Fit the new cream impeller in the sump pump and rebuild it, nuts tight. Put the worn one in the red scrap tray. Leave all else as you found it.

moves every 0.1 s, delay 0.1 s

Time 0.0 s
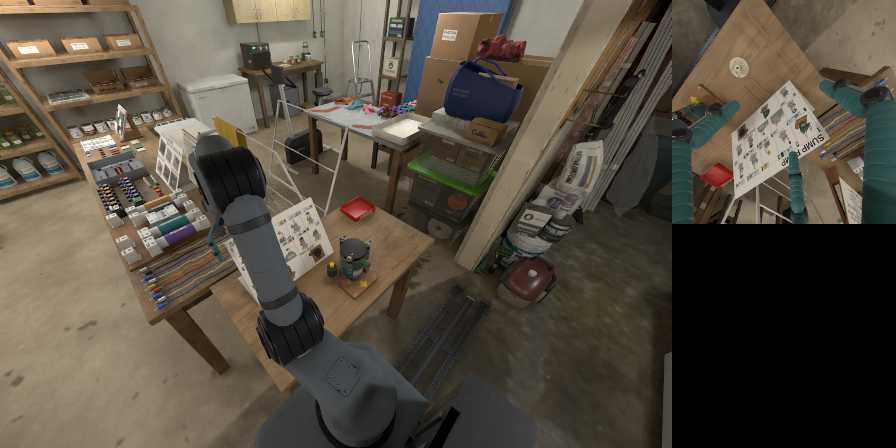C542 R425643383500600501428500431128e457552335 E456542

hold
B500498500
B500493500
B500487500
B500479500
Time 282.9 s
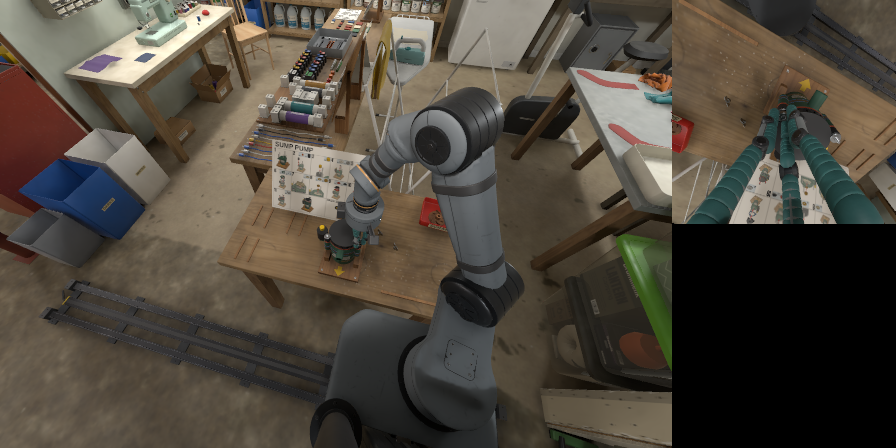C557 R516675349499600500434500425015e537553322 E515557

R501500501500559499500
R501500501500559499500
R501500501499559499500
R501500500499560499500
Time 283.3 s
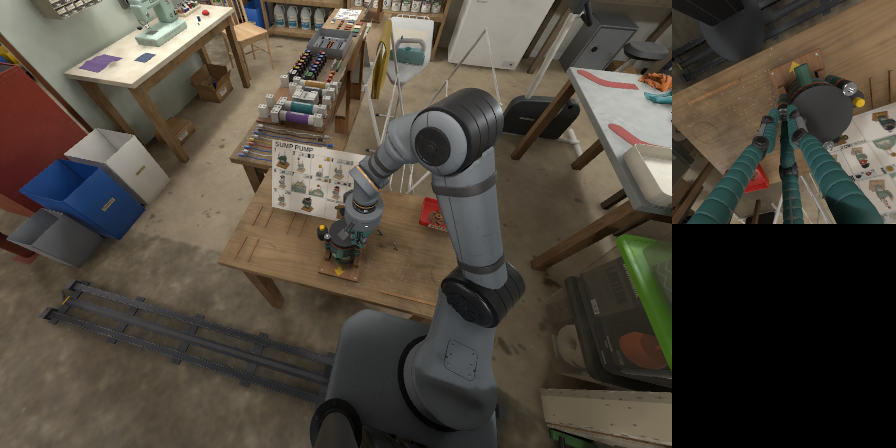C557 R516675349499600501400499502015e537553322 E515557

R501500500500560499500
R501500500500559499500
R501500500500559500500
R501500500500558500500
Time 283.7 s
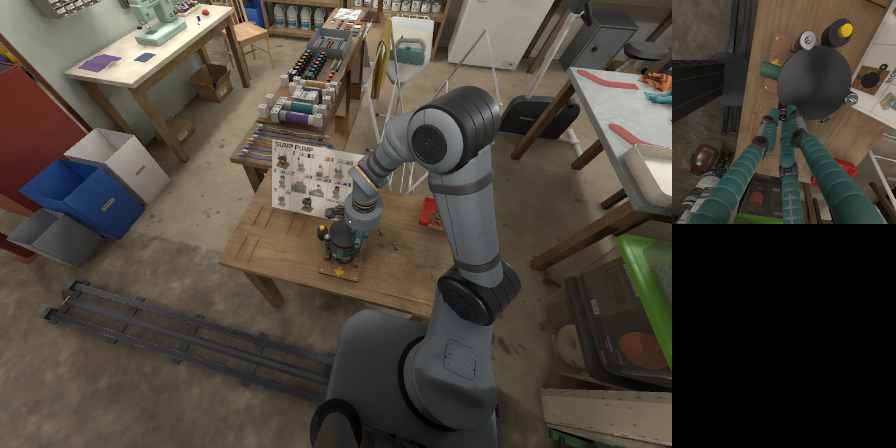C557 R516675349500600501438500579015e536553322 E515557

R501500500500558500500
R500500500500559500500
R500500500500559500500
R500500500500555500530
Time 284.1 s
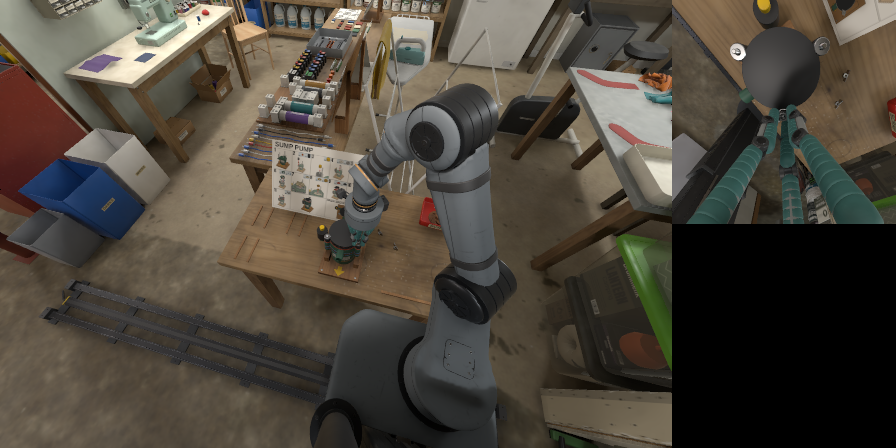C557 R516675349500600500520500598015e535552323 E515557

R500500500500534500500
R499500500500513500500
R499500499
hold
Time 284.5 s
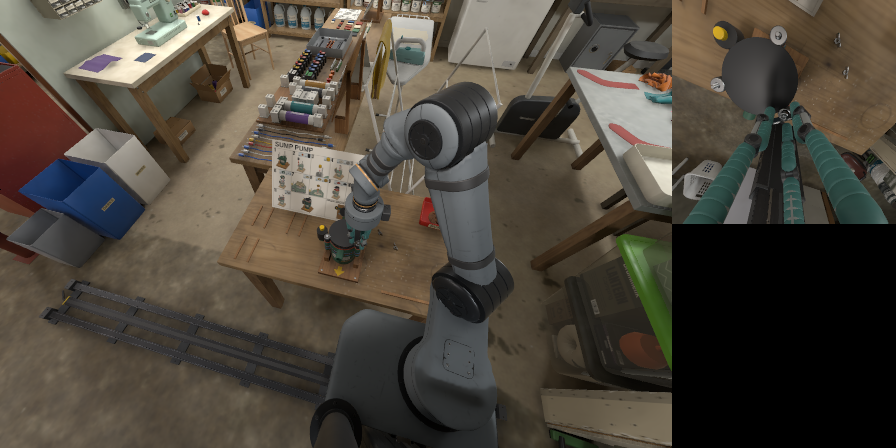C557 R516675349500600500559500581033e535552323 E515557

hold
R500500500500495500500
R501500500500475500500
R501499499500454500500
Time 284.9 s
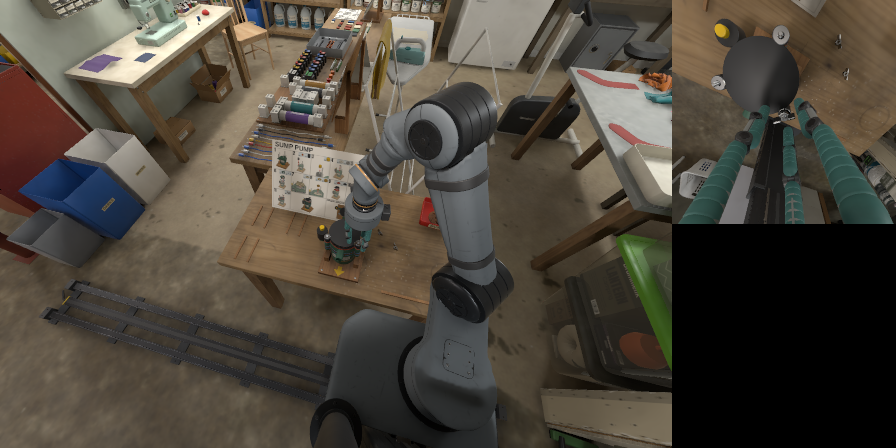C557 R516675349500600500552500585045e535552323 E515557

R500499499500444500500
R500500500500442500500
R500501500500441500500
R500500500499441500500
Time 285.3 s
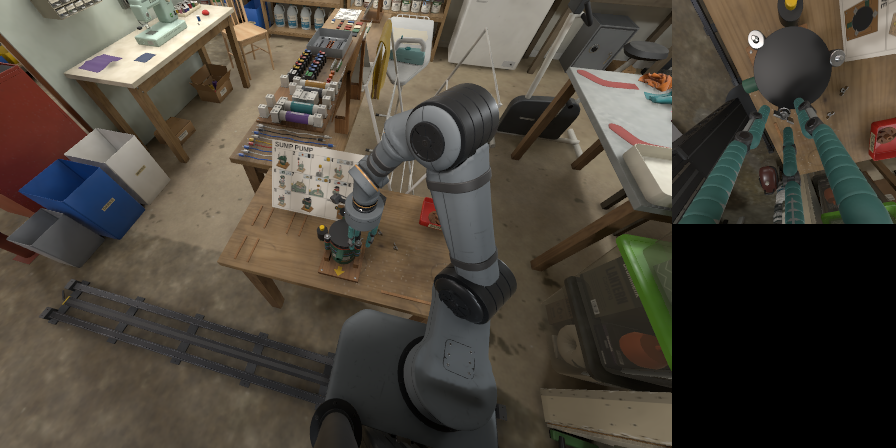C557 R516675349500600500474500596045e535552323 E515557

R500500500499441500500
R500500500499442501500
R500500500500441501500
R500500500500441501500
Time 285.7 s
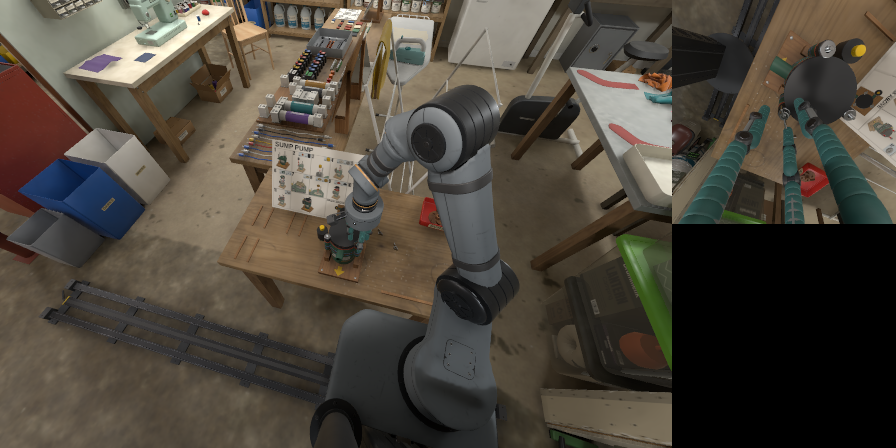C557 R516675349500600500409500541045e536553323 E515557

R500500500500442500500
R500500501500442500500
R500500500499442500500
R500500500499441500500
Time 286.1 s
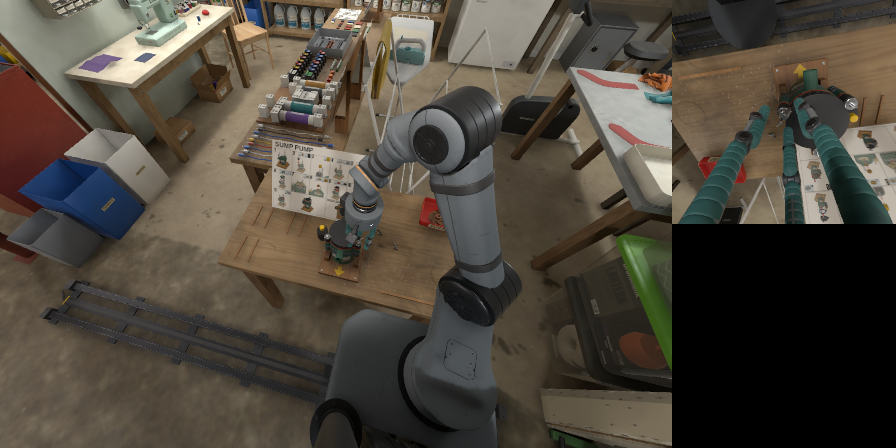C557 R516675349500600501410500457045e536553322 E515557

R500500500500441500500
R500500500500442500500
R501500500499442500500
R500500500499441500500
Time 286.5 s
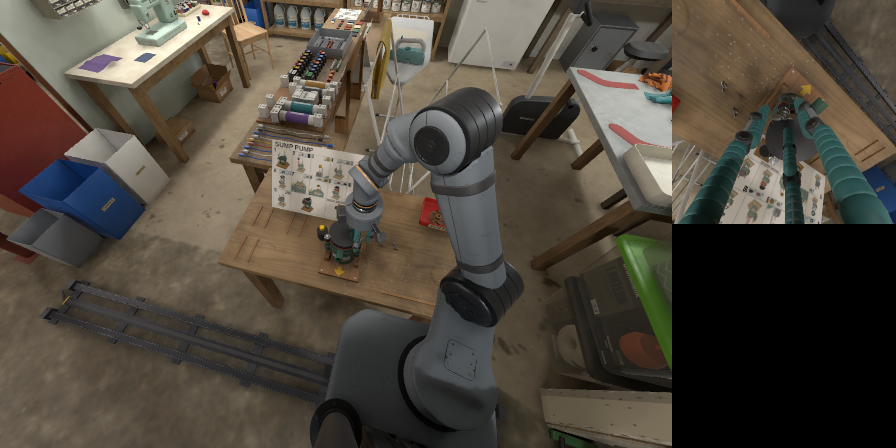C557 R516675349500600500475500403045e537553322 E515557

R500500500500441500500
R500500500500441501500
R500500500500441500500
R500500500500442500500
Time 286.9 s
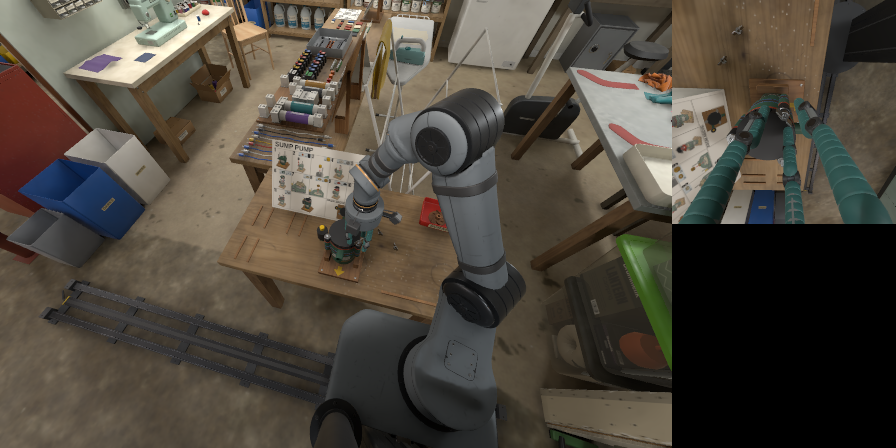C557 R516675349500600500558500419045e537553322 E515557

R500500500500442500500
R500500499499445500460
R500500499500465500460
R500500500500488500460
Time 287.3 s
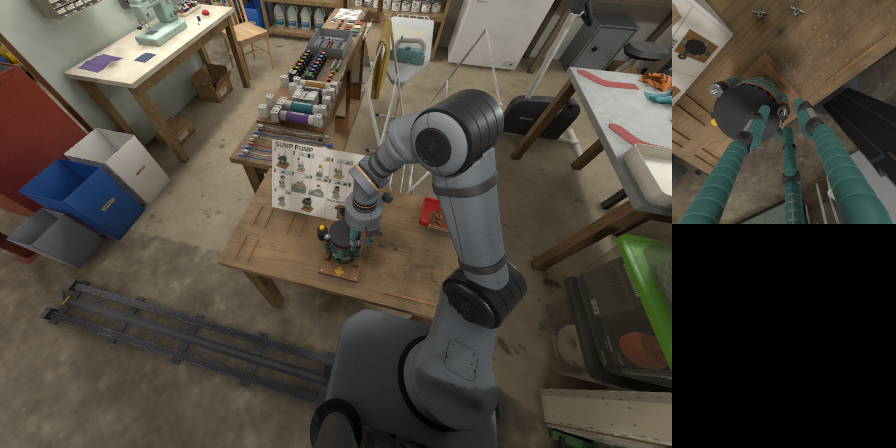C557 R516675349500600500599500486044e537553322 E515557

R501500500500498500460
hold
R500500500
hold
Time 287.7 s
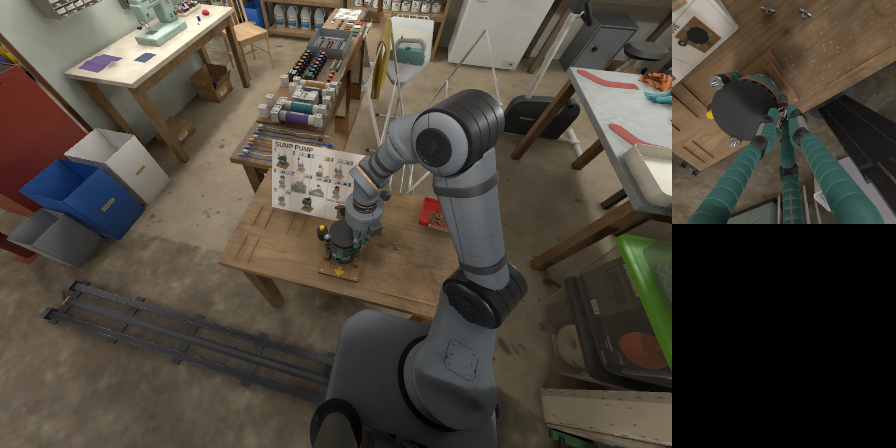C557 R516675349500600500600500491017e537553322 E515557

hold
hold
hold
hold
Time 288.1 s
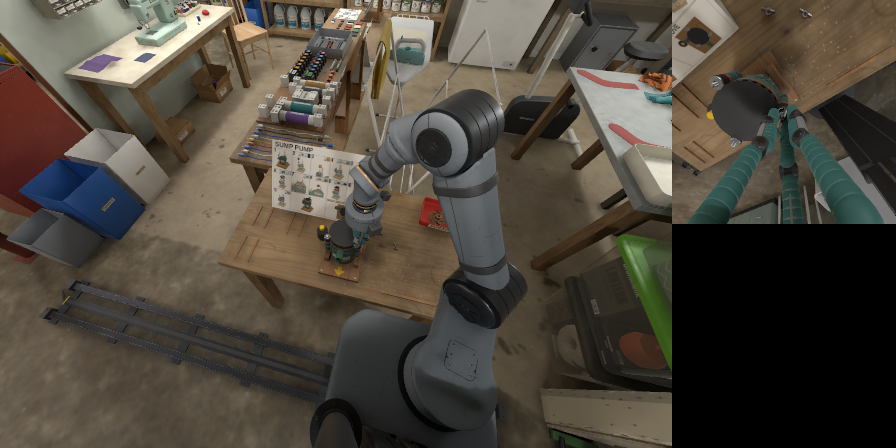C557 R516675349500600500600500490016e537553322 E515557

hold
R500500500500524500500e502502499
R500499500500548500500
R499499500500557500500
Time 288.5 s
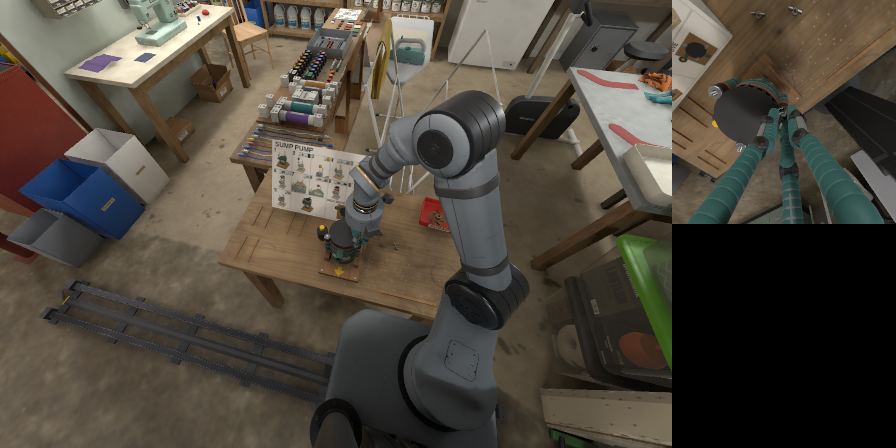C557 R516675349500600501594500467015e538554321 E515557

R499499501499557500500
R499499501500559500500
R500499501500558500500
R500499501500558500500
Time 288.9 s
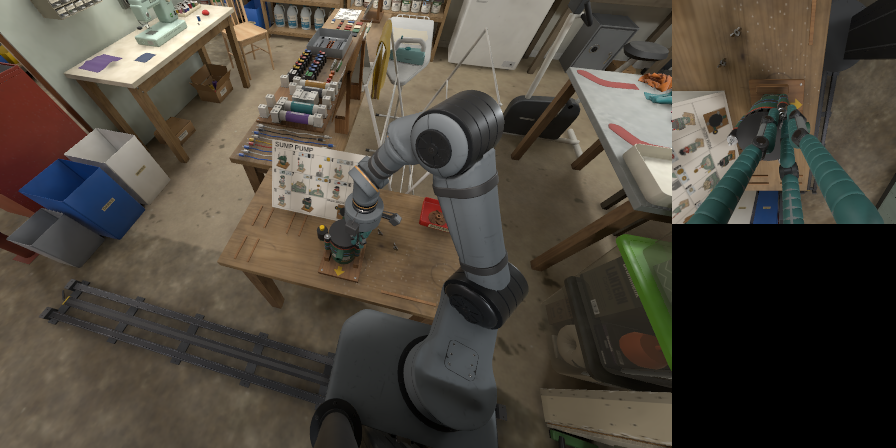C557 R516675349500600501537501407015e537554322 E515557

R500499501500558500500
R500499501500558500500
R500498501500558500500
R500498501500558500500
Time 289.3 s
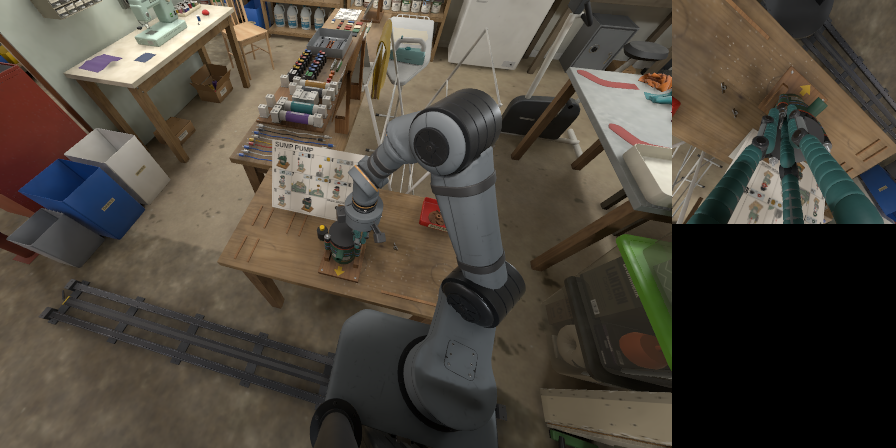C557 R516675349500600500454500411015e537553322 E515557

R501498501500559500500
R501498501500558500500
R501498501500558500500
R501498501501558499500e501500498
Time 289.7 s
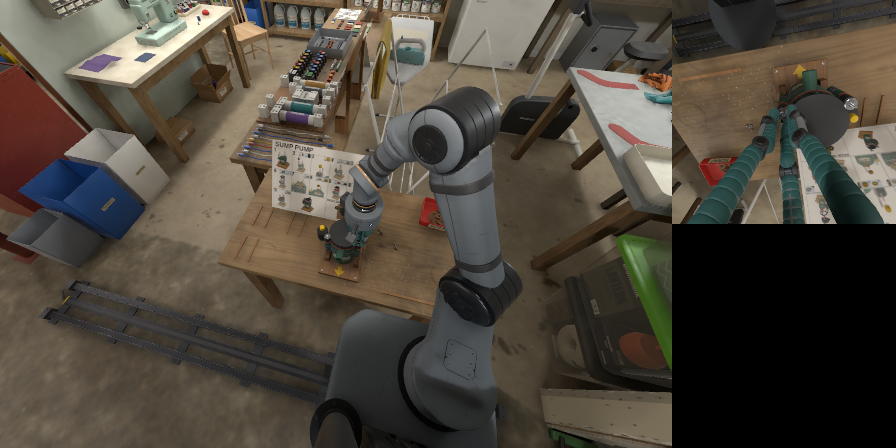C557 R516675349500600500402500478015e536553323 E515557

R501498501500558499500
R501498501501558499500
R501498500501558499500
R501497500501558499500
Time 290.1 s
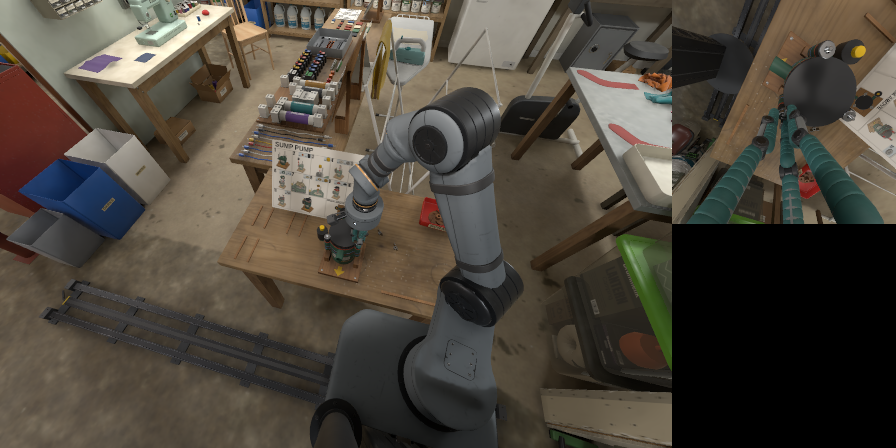C557 R516676349500600500420500560015e537553323 E515557

R501497500501558499500
R501497500500558499500
R501497500500559499500
R501497500500559499500
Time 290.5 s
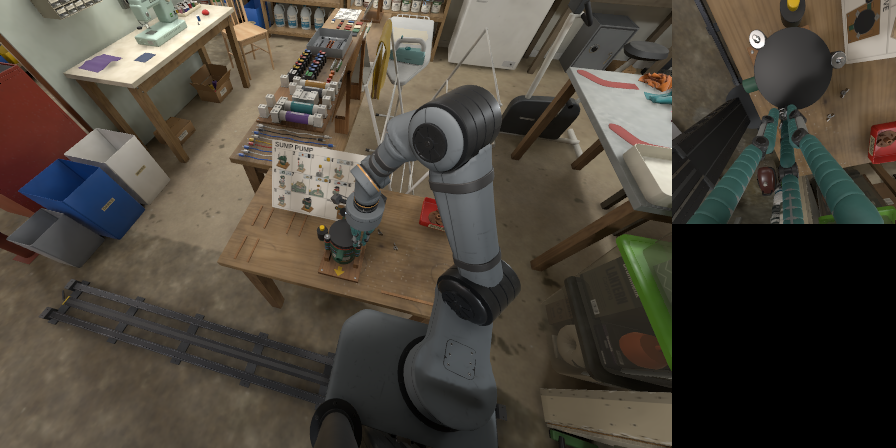C557 R516676349499600500493500600015e536553323 E515557

R501497499500554498500
R500497500500535498500
R500497500
hold
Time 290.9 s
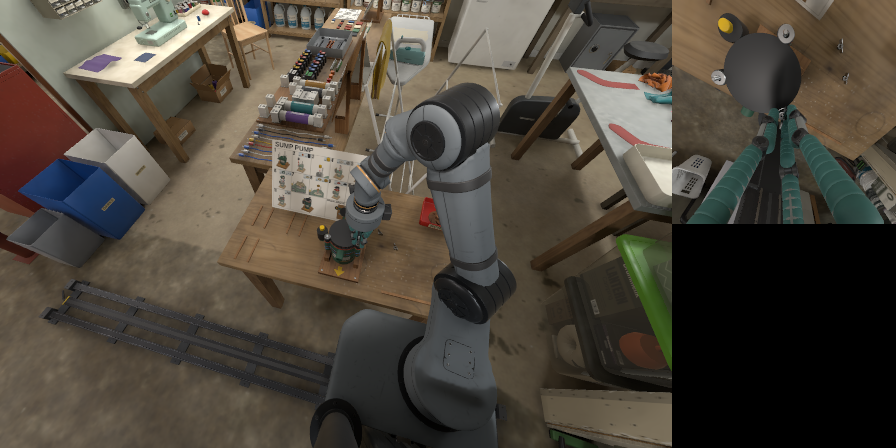C557 R516676349499600501552500585015e536552323 E515557

hold
R500497500500501499529
hold
hold
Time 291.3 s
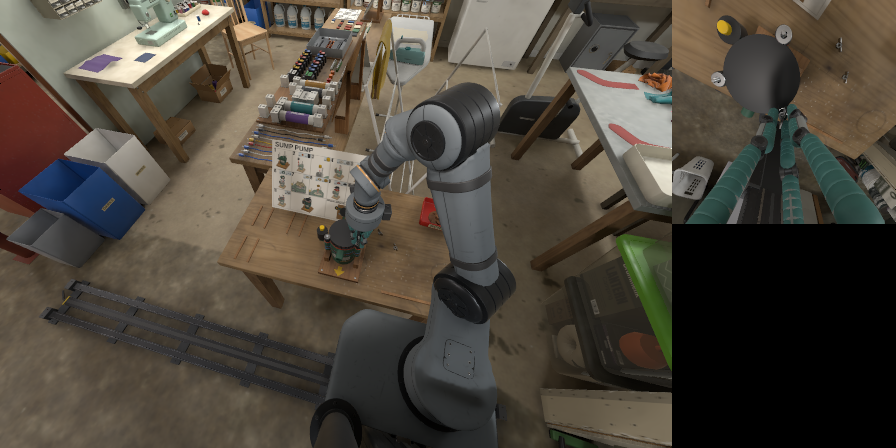C557 R516675349500600501553499585020e535552323 E515557

hold
hold
hold
hold
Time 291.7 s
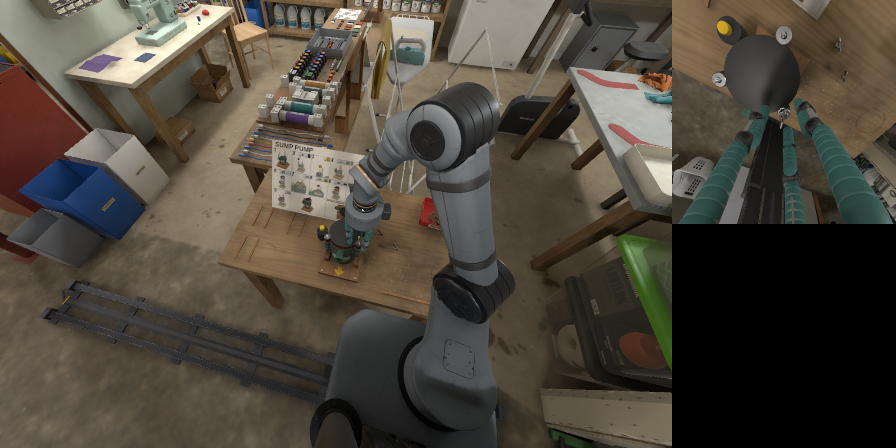C557 R516675349500600501553499585044e535552323 E515557

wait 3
R500496500
R501491500
R501486502500496500500
R503483505499490500500
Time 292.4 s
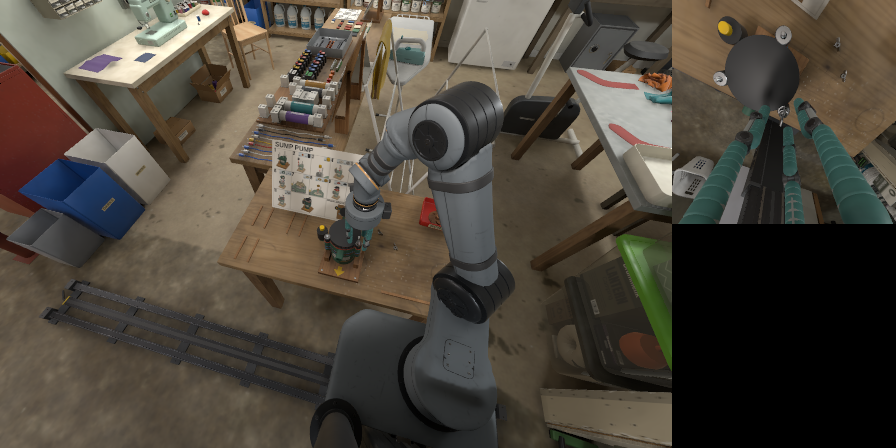C557 R516673349500600501553499585044e536551322 E515557

R506484511499479500500
R510488517500468500500
R513495523500457501500
R515500527499448501500
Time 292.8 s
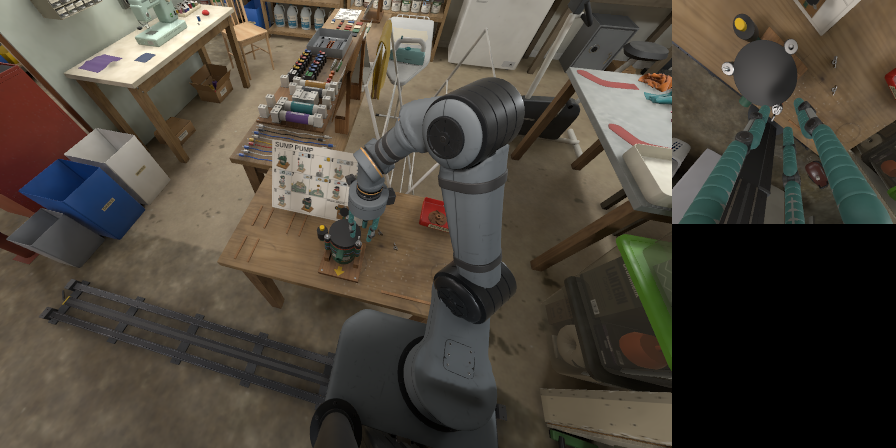C557 R519667353500600500526500597044e540549320 E515557

R516502529500444500500
R516503529500443500500
R516503529500442500500
R517503529500442501500
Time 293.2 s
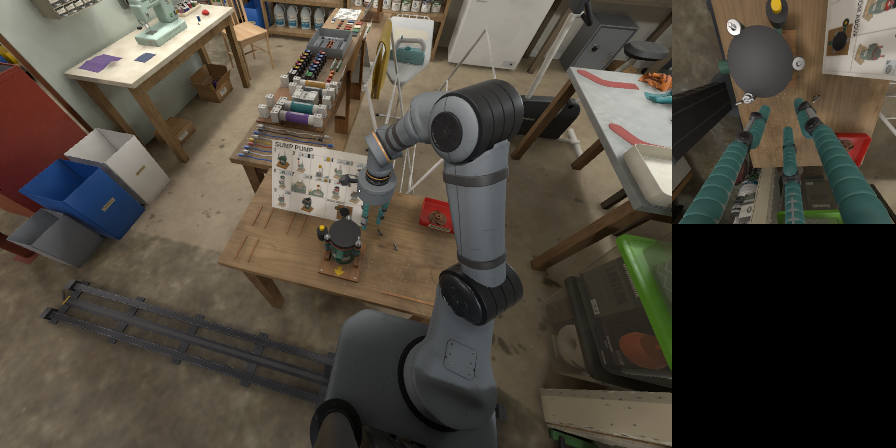C557 R525667365500600499449501586044e544553327 E515557

R516505527501443501500
R515508524501443501500
R512514519501443501500
R511520515500443500500
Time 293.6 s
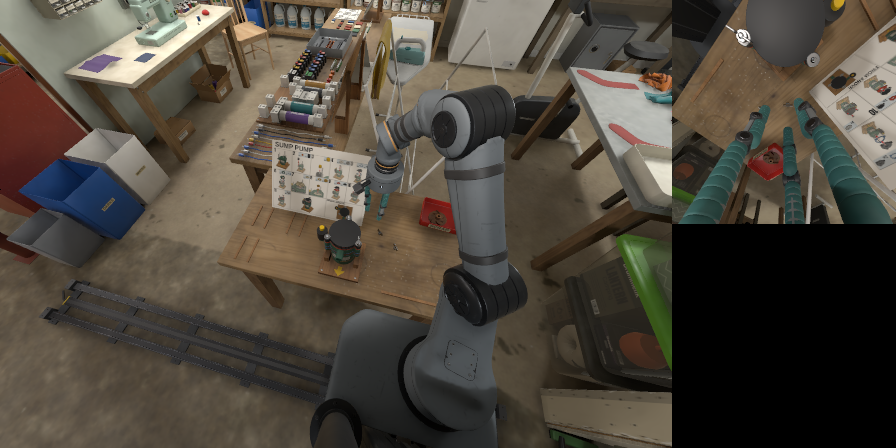C557 R532669377500600500402500517044e548558334 E515557

R510526510500443500500
R509530507501443501500
R508531506501442501500
R509532505501442500500e504524512
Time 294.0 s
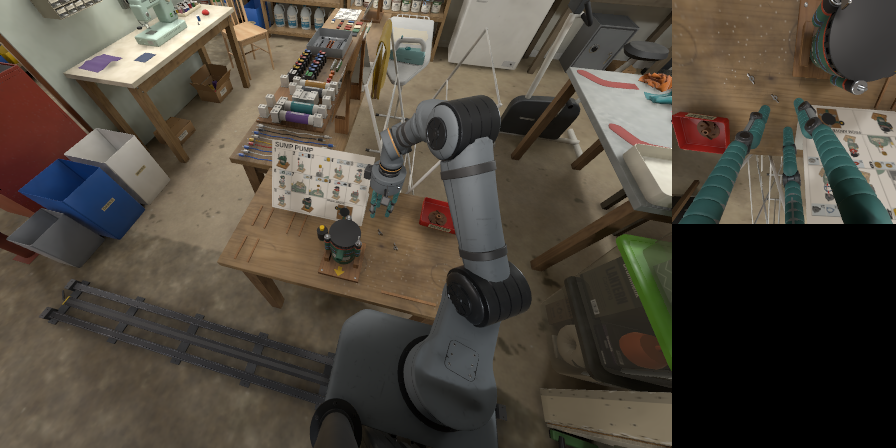C557 R537680381500600499422500438044e549566341 E515557

R508531506500443500500e504524511
R508532505500442501500
R508532506500443501500
R508532506501443501500
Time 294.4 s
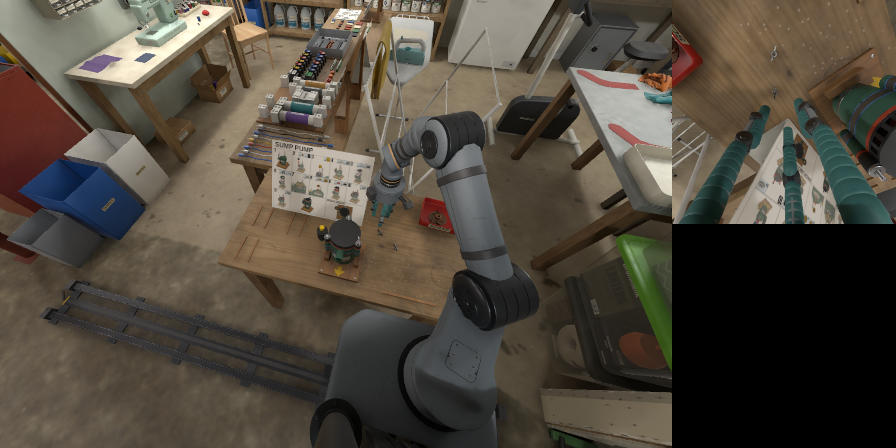C557 R540694384500600499496499400044e551576346 E515557

R508532506501445501500
R508532504501450500500
R506530503501461500500
R503527503501472500500
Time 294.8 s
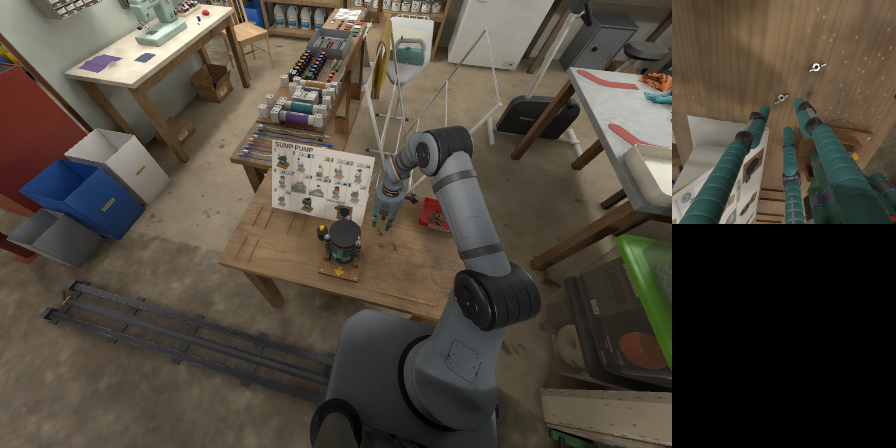C557 R544708386500600500569500428044e552588351 E515557

R502520502500484500500
R501513501500493500500
R500506500
hold
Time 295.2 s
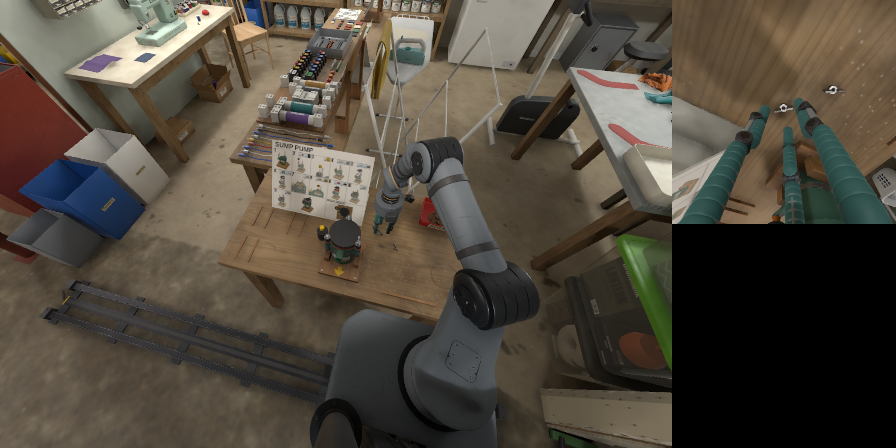C557 R545717387500600499587500450044e553595354 E515557

hold
hold
R501504500500501500500
R502508499500502500500
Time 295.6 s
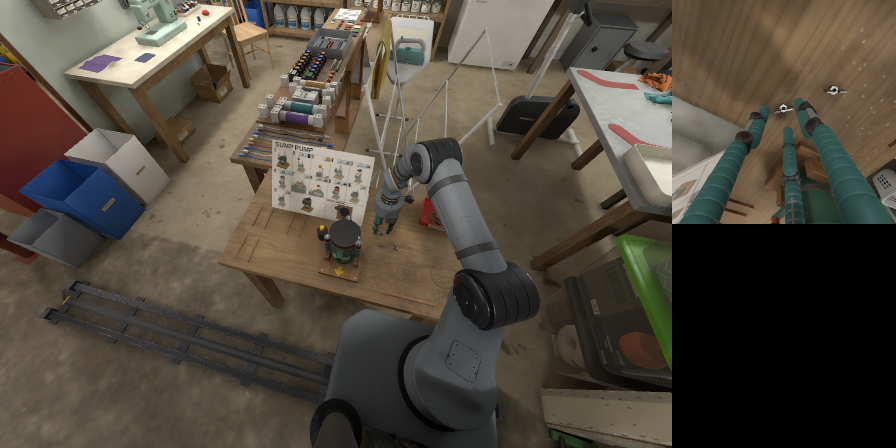C557 R545717387500600500587500450044e552595354 E515557

R502514499
R501517499500501500500
R500515499
R500509500501501500460
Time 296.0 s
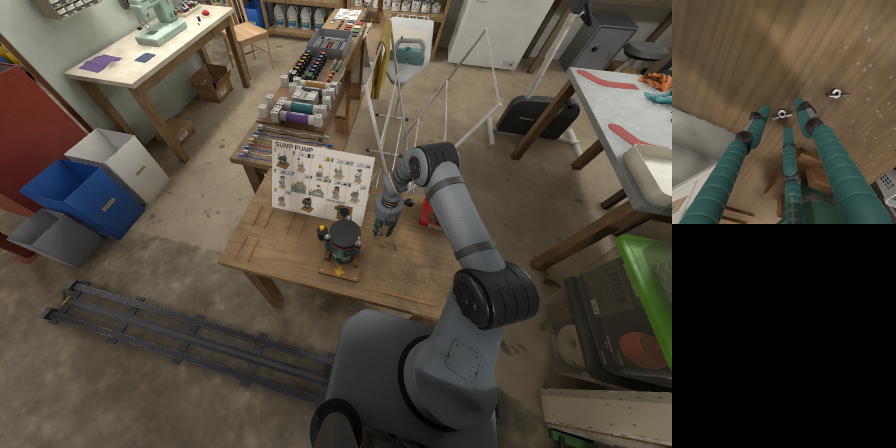C557 R545723386500600500586500448044e552600355 E515557

R500504500501501500460
R500501500500500500460
R500500500500500500464
hold
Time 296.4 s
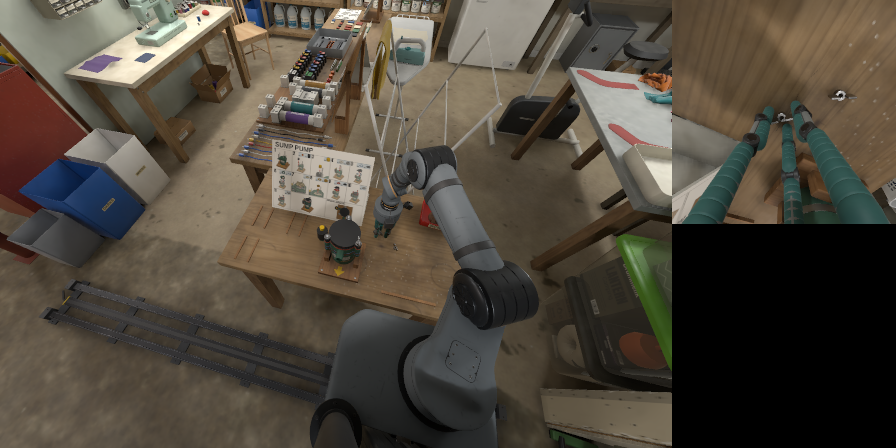C557 R545725386500600500585500448028e552602356 E515557

hold
hold
hold
hold
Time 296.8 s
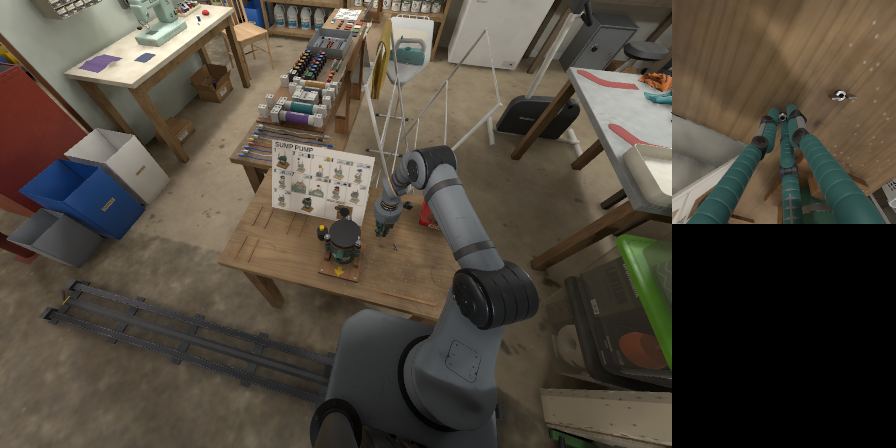C557 R545725386500600500585500448016e552602355 E515557

hold
hold
hold
hold
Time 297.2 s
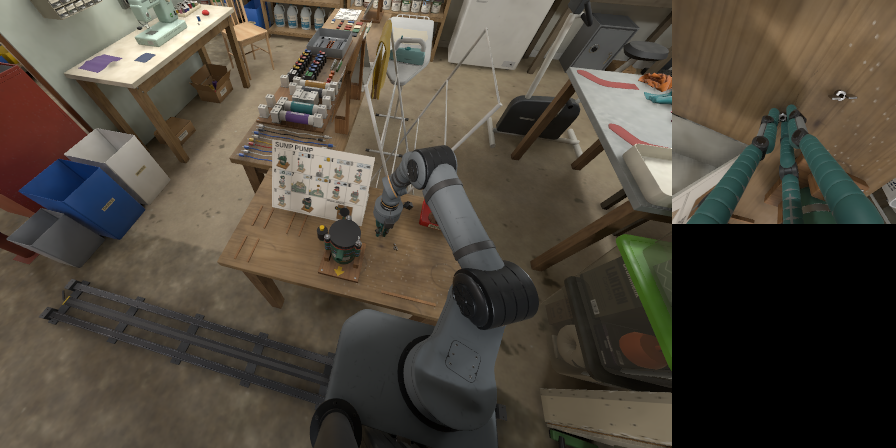C557 R545725386500600500585500448015e552602355 E515557

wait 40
R500497500
R500492500
R500484500
R500476499500499500500
R498467498499497500500
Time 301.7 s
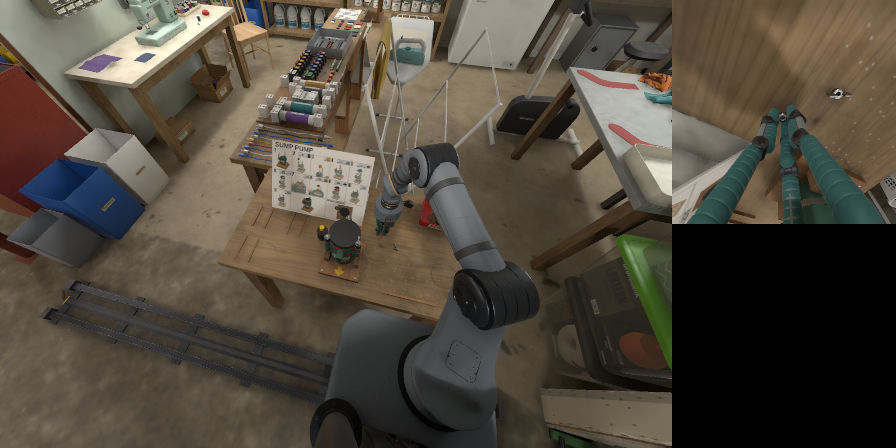C557 R545722386500600501585500448015e553599355 E515557

R495459497499496500500
R492452495499493500500
R489447492499490500500
R487444491499488500500
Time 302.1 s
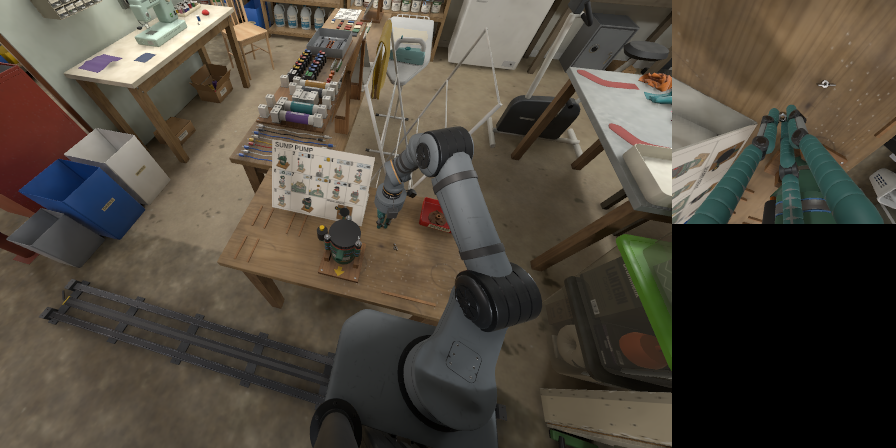C557 R543705385500600501588501453015e552584350 E515557

R486442491499488500500
R484444490499487500500
R480447488499486500500
R473457484499487499500
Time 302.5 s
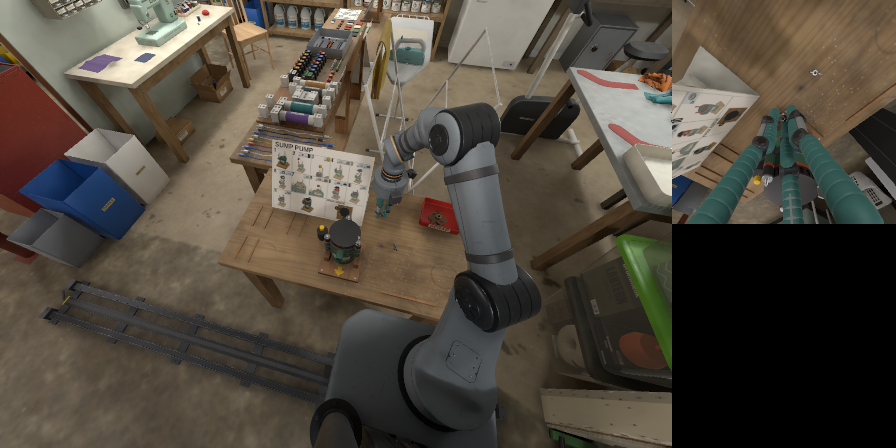C557 R538680381499600501595501470015e551566339 E515557

R465468480499487499500
R456480476499486499500
R450490474499487500500e476497485
R445495472499487500500e472499486
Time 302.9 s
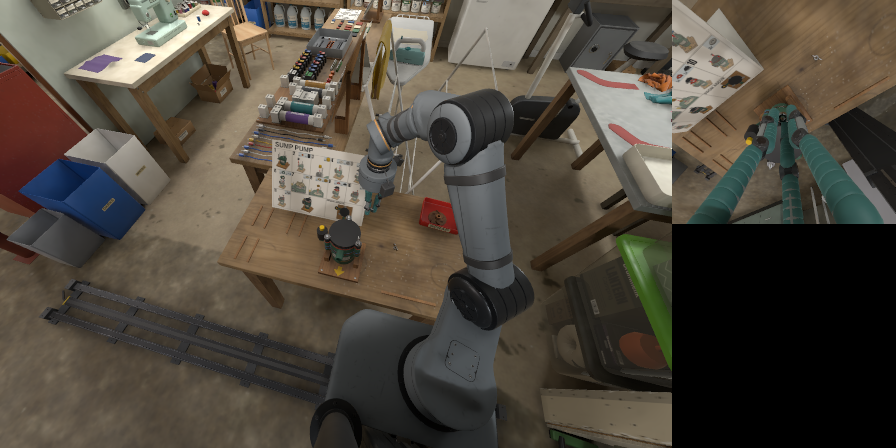C557 R523666373500600501599500489015e544557330 E515557

R447497471499487500500
R450500473499488501500
R456504476499489501500
R467508483500492501500
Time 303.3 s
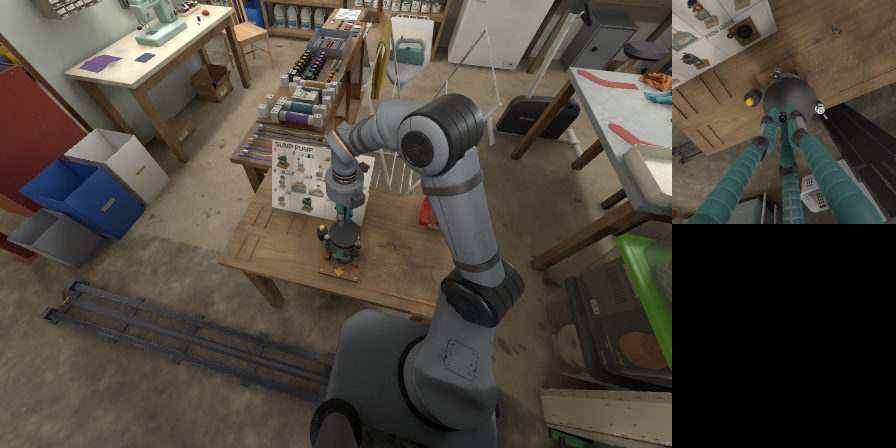C557 R501664361501600500600499508015e532557324 E515557

R479513489500495500500
R490516494
R497516499500499501500
R500513500
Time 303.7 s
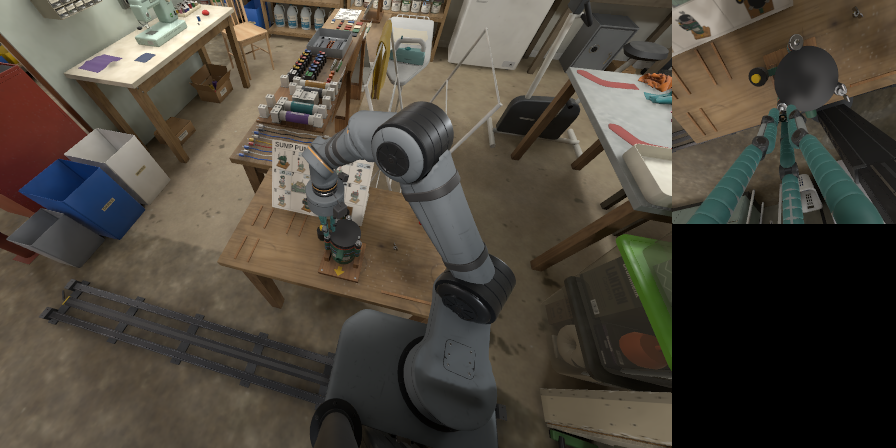C557 R491669356501600500599499516015e524559324 E515557

R501510500
R500506500
R500504500
hold
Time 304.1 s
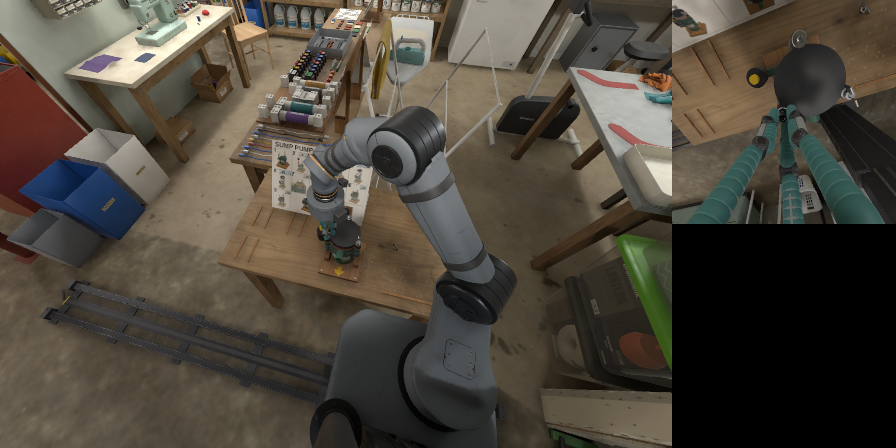C557 R490674356500600500599500517015e523561325 E515557

hold
hold
hold
R500502500
R500504500500504500500
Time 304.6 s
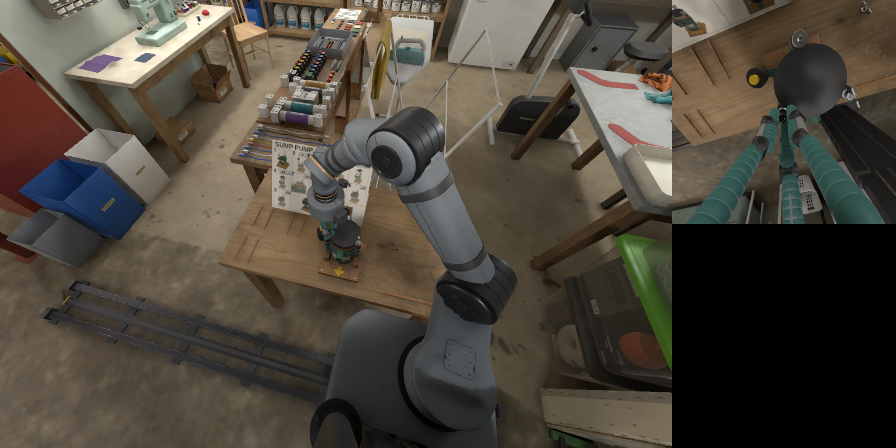C557 R491674356500600500599500517015e523562325 E515557

R500504500500525500500
R500502499500547499500
R500502499500557499500
R499501500500559499500
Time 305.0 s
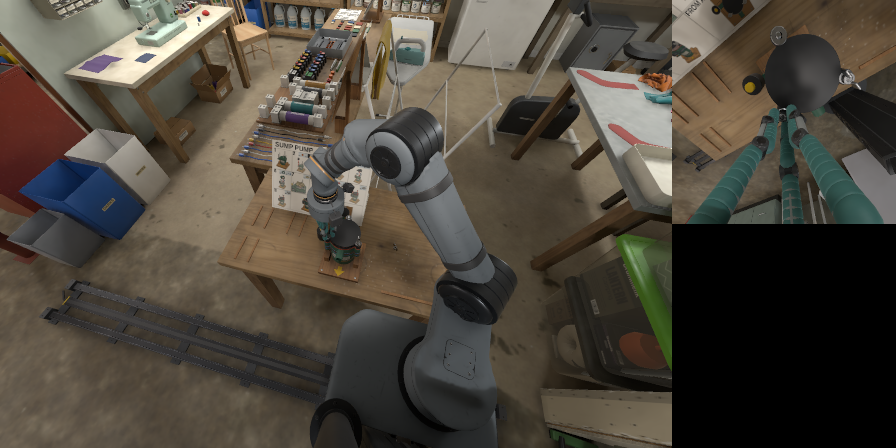C557 R490675356500600500598500482015e522562326 E515557

R499501500500560499500
R499501500500560499500
R499501501500560499500
R499501501500559499500
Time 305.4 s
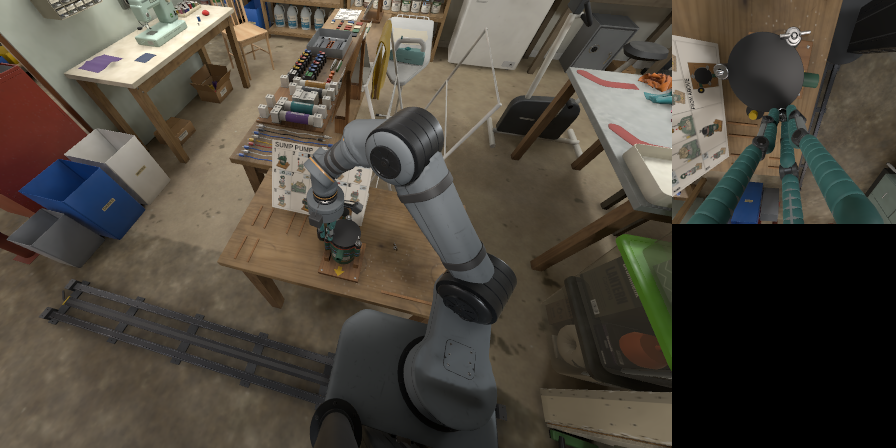C557 R490675355499600500548500412015e522562325 E515557

R499501501500559499500
R499501502500559499500e500504500
R499501502500560499500
R500501502500560499500
